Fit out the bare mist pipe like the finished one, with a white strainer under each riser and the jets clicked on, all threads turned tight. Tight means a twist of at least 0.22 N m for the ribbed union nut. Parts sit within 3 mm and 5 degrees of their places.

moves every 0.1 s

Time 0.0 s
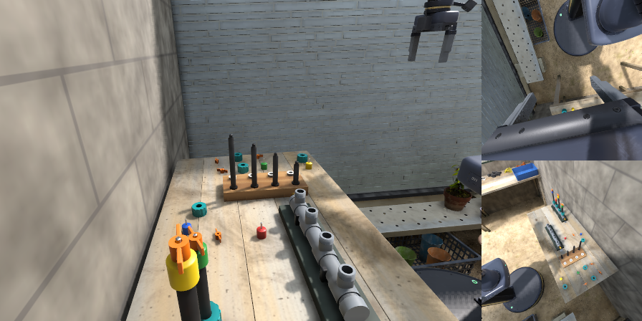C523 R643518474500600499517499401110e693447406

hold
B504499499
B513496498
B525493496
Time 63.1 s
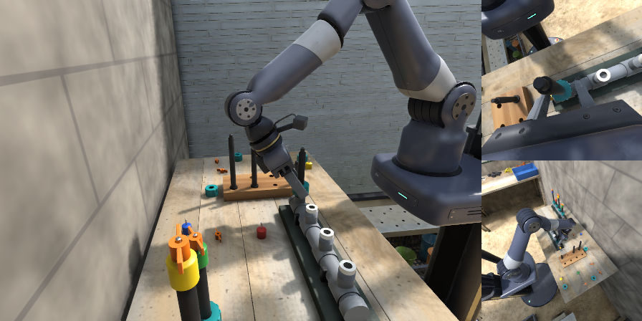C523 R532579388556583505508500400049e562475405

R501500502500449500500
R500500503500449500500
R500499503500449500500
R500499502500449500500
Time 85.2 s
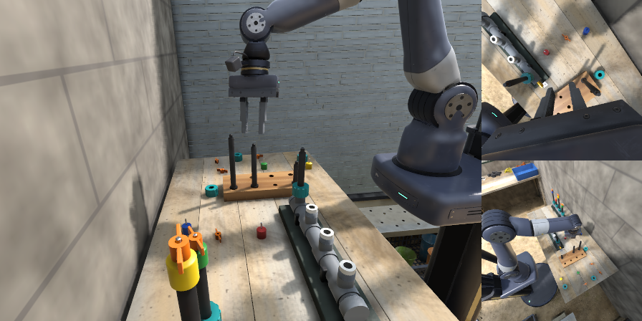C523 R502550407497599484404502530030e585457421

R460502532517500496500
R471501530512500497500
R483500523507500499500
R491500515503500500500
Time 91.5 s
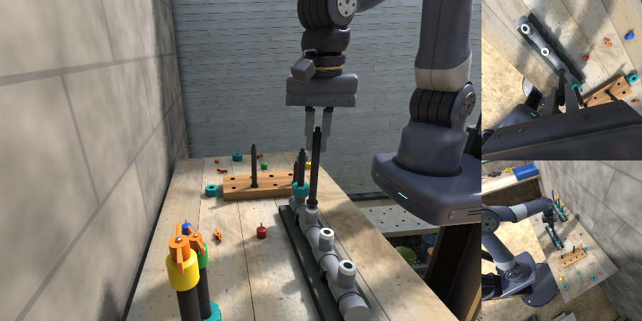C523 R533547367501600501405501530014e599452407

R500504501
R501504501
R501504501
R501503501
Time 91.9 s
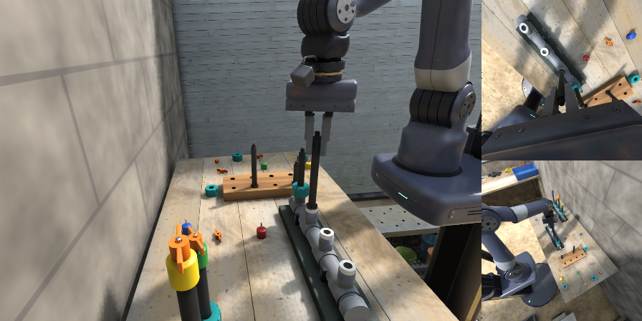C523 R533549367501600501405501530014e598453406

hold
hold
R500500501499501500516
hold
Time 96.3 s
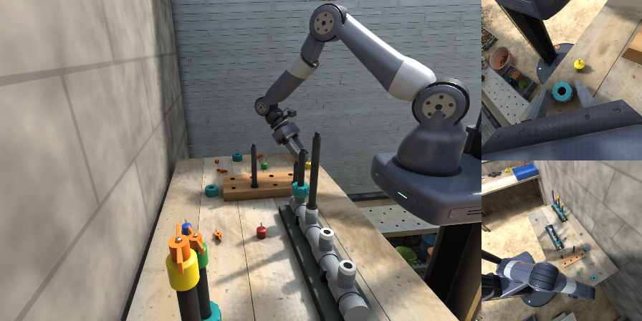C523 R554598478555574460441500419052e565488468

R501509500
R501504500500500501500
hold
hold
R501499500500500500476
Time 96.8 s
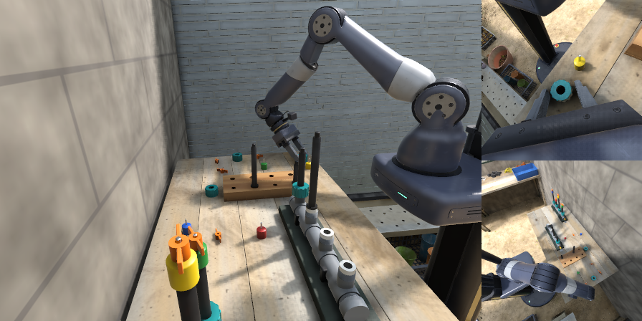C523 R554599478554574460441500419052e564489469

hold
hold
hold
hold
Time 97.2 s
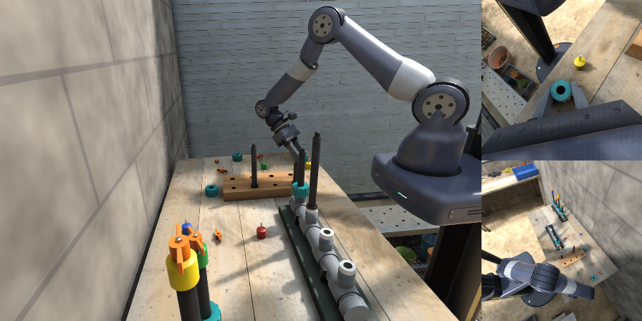C523 R554599478554574460441500419037e564489469

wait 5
R501500499
R501500498
hold
hold
hold
R501492500500499500500
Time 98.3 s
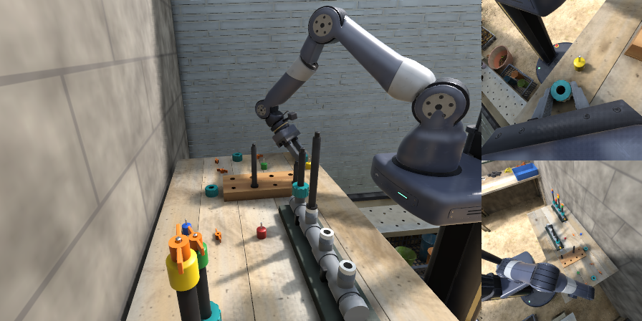C523 R554599478554574460441500419037e564489469

R501483499500496500500
R501472493500488500500
R500464485500480500500
R500462476500473500500
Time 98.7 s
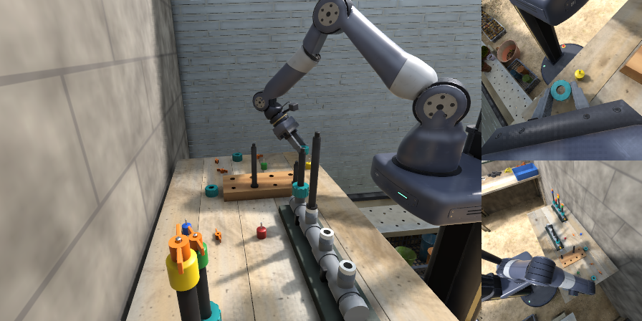C523 R554589475560574470456500410037e566481461

R500465469500468500500
R499470466500465500500
R498474466500465499500
R497476466500463499500
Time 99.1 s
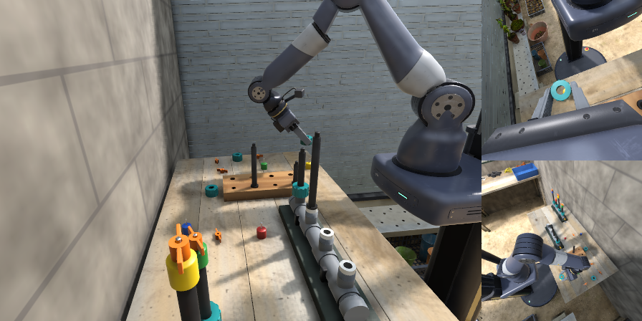C523 R552575461567574504506500400037e569469441

R496479468500463500500
R495480468499462500500
R495480469499462500500
R494481469500461500500
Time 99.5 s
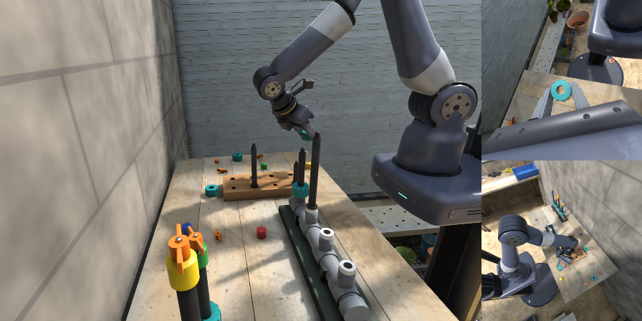C523 R550566447555574539559499420037e577461423

R493481469500461500500
R492481468500461500500
R492481467500461500500
R491481466500460500500
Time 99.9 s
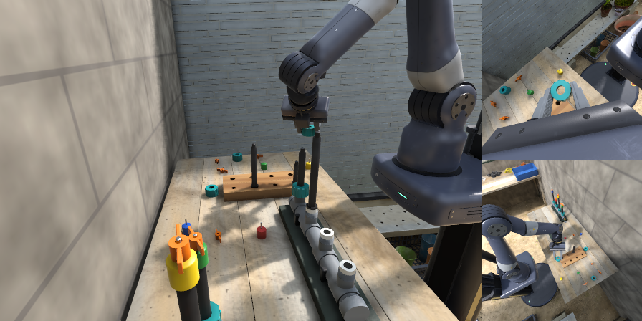C523 R545558433523574563594499467037e591455412

R491482466499461500500
R491482465499461500500
R491481464500461500500
R491480462500461500500
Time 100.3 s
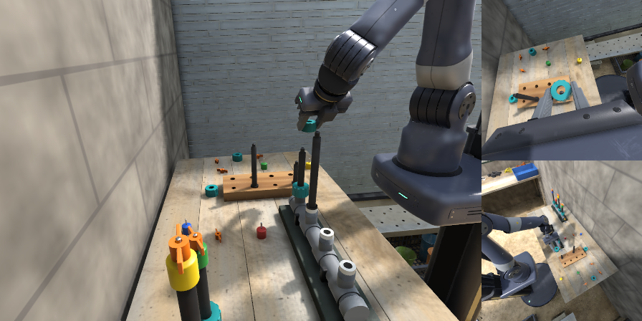C523 R541550418483574565597499526037e606450411

R492481461499461500500
R492480459499462500500
R492479457500462500500
R492479455500462500500
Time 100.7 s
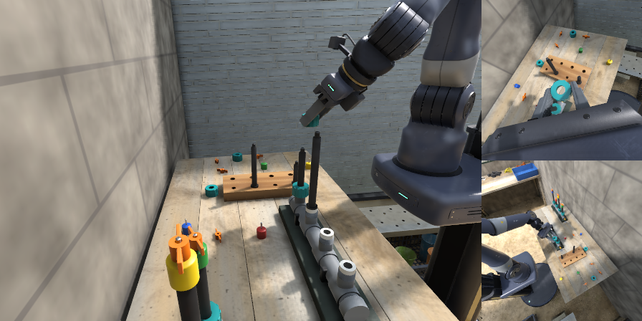C523 R536541399451574545567499575037e619447417

R494479454499464500500
R495479451499465500500
R495481450499468500500
R495488455500473500500
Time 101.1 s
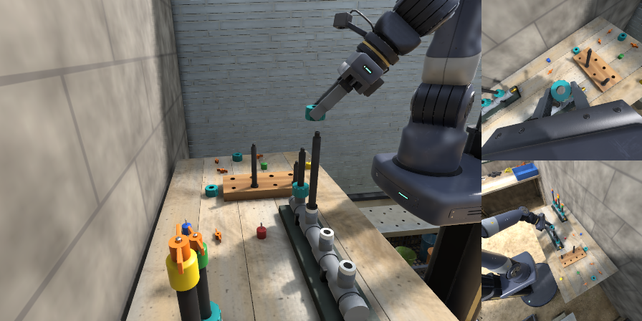C523 R533533378435575515521499598037e625447422

R496496463499480500500
R498504476499487500500
R499508490500493500500
R500507498500497500500
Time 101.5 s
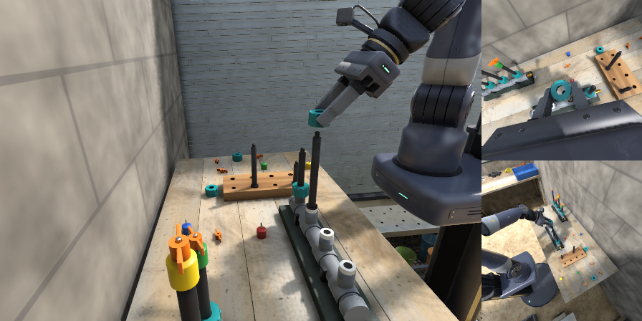C523 R532533367433575500499499600037e623447420

hold
hold
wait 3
R499499502
hold
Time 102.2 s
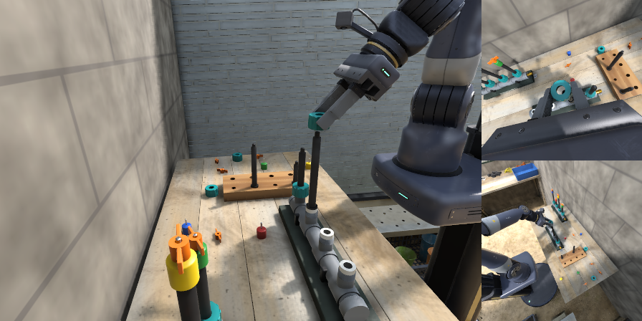C523 R532534367433575500499499600037e623447420

hold
hold
R500505501
R500511501
R500516501
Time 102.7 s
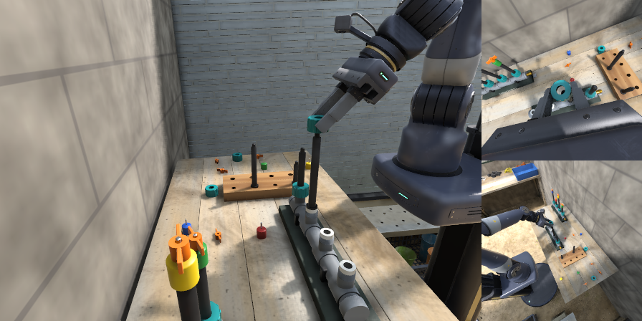C523 R532536367433575500499499600037e622447419

R500518501
R500516501
R500513501
R500509501
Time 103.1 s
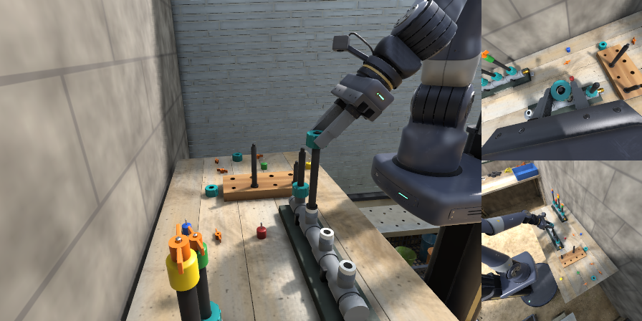C523 R532543367434575500499499600037e619448415

R500504501
hold
hold
R500507501
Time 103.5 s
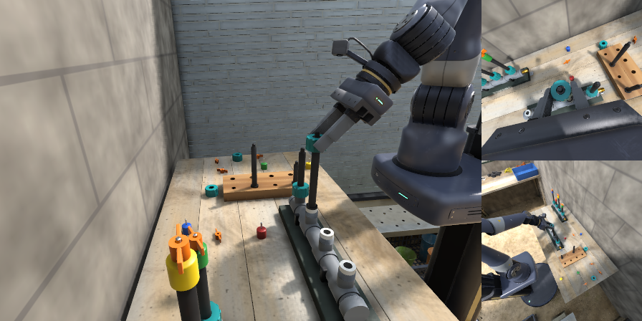C523 R532545367433575500499499600037e618448415

R500515501
R500525501
R501533500
R501538500
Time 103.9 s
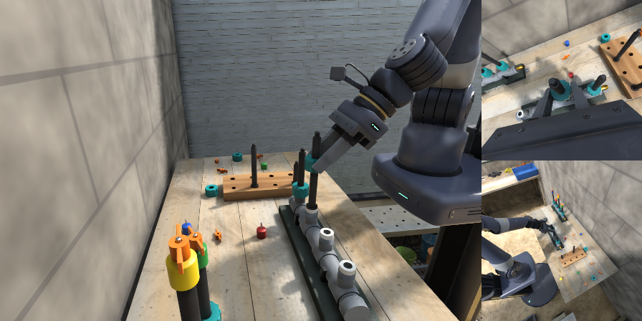C523 R532557368433575500499499600037e612449409

R500538501
R500534501
R501530501
R501525501
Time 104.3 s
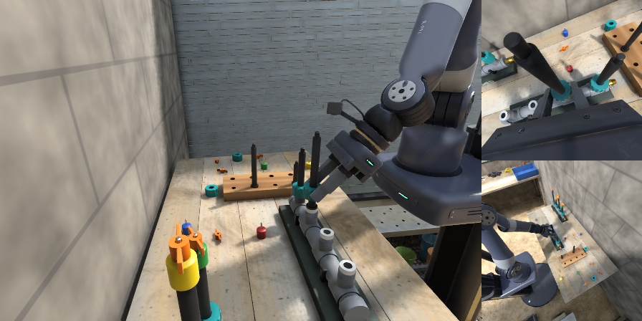C523 R532571368434575500499499600037e602453399

R501521501
R500516501
R500512501
R500508501
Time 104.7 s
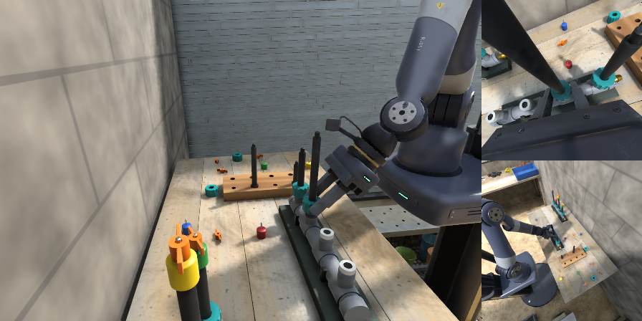C523 R532578368434575500499499600037e597457393

R500505501
hold
R500501501
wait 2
R500501501500504499500
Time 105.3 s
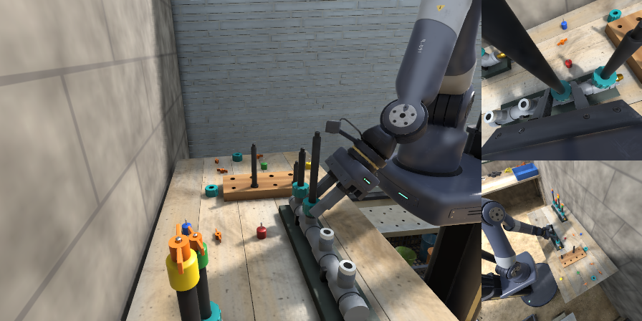C523 R532579368434575500499499600037e596457393

R499500501500510499500
R499500502500519500500
R498500502500528500500
R498500503499535500500
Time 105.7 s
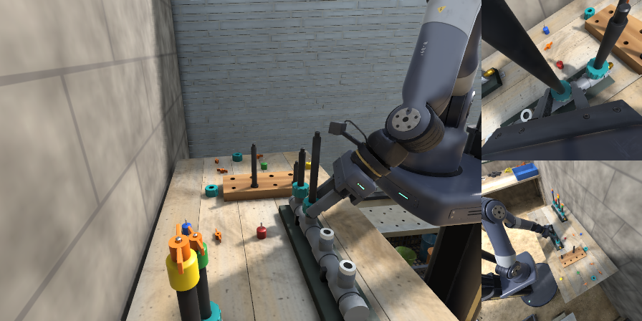C523 R532579368437575522532499595037e596459388

R499500503500539500500
R500500503500541500500
R500500503500541500500
R500500503500541500500
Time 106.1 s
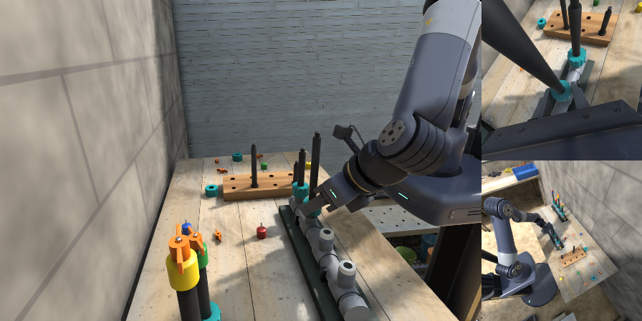C523 R532579369461574554580499560037e590467378

R500500503500541500500
R501500503500541500500
R501500502500540500500
R501500502500540500500
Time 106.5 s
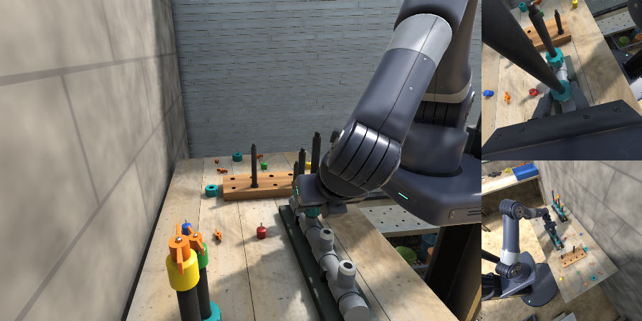C523 R533579369499574567600499503037e580476374

R501500502500541500500
R501500502500541500500
R501500501500541500500
R501500501500541501500
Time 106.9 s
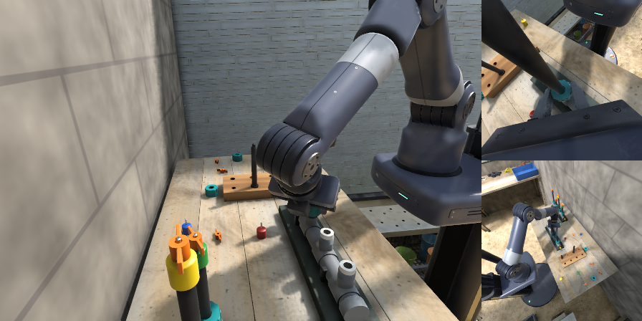C523 R534579369538574556583499445037e568484377

R501500501500541501500
R501500500500542500500
R501500500500541500500
R501500500500541501500
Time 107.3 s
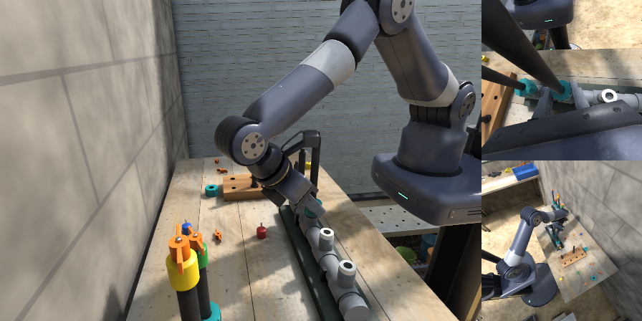C523 R534579368563574524535500406037e560487385

R501500500500540501500
R501500500500537500500
R500500500500532500500
R500500500500524500500
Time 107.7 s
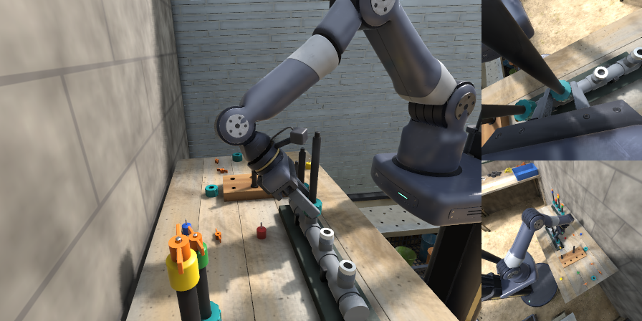C523 R534579367567574490484500401037e558483396

R500500500500513500512
R500500501500502500500
R501500501500493500500
R501499501500482500500
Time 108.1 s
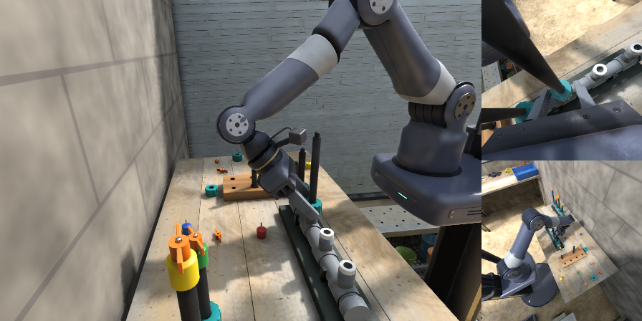C523 R534579368567574490486500401049e558483397

R501499502500471500500
R501499502500461500500
R500499502500455500500
R500499502500452501500
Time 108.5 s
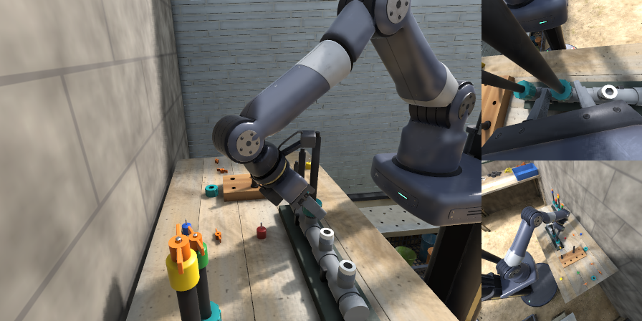C523 R534579368560574530544500410049e559487387

R500499503500450500500
R500499503500450500500
R499499503500450500500
R498499502500450500500
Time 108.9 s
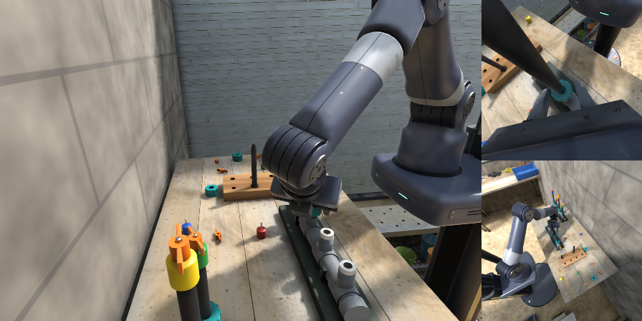C523 R533579369524574563594499465049e569484376

R498499501500450500500
R498499501500450500500
R498499501500450500500
R498499500499450500500
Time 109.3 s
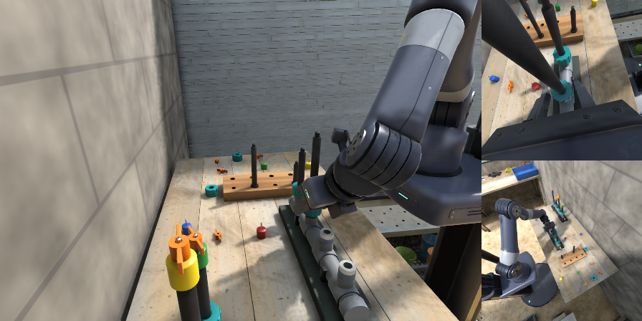C523 R532579369475574562592499539049e583474375

R499499499499450500500
R499499499500451501500
R499499499500452501500
R499499499499459500500
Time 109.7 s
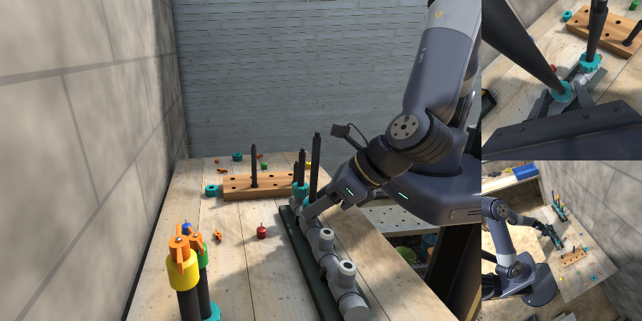C523 R532579368440574530543499590049e594463383

R500500500499467499500
R501500500500478499500
R501499500500487500479
R500499500500497501500
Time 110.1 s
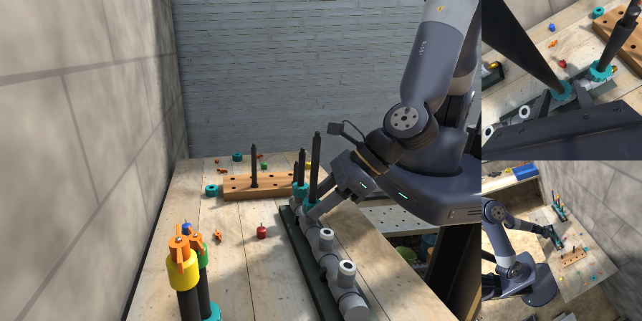C523 R532579368435575511515499599043e596459389

R499500501500507500500
R499500501500518500500
R499500502500527500500
R499500502500533500500
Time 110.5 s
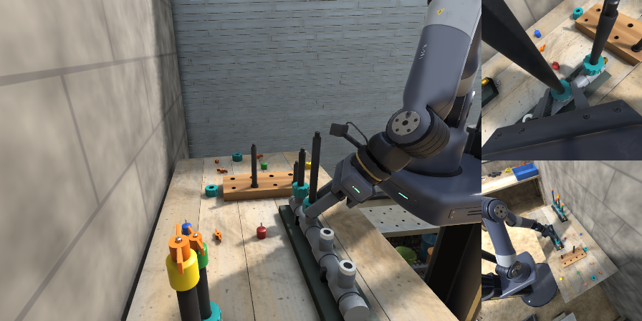C523 R532579368441575530543499590037e595461385

R500500503500538501500
R500500503500540500500
R500500503500539500500
R500500503500540501500
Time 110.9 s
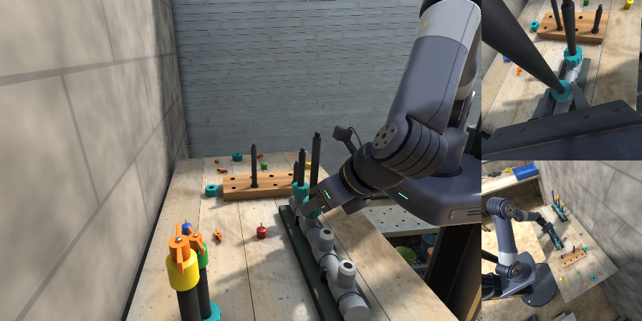C523 R533579369466574558586499551037e589468377

R501500502500540501500
R501500502500540500500
R501500502500540500500
R501500502500540501500
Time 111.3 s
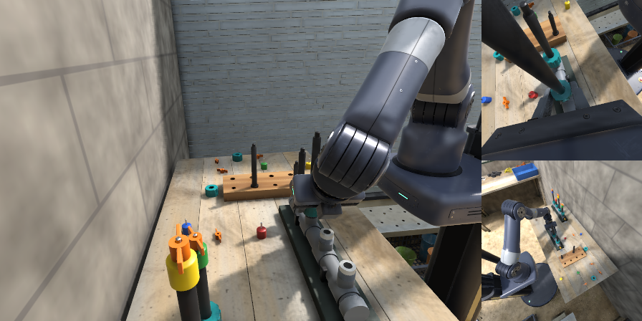C523 R533579369504574567600499494037e578478374

R501500501500540500500
R502500501500540500500
R502500501500540501500
R502500501500540500500
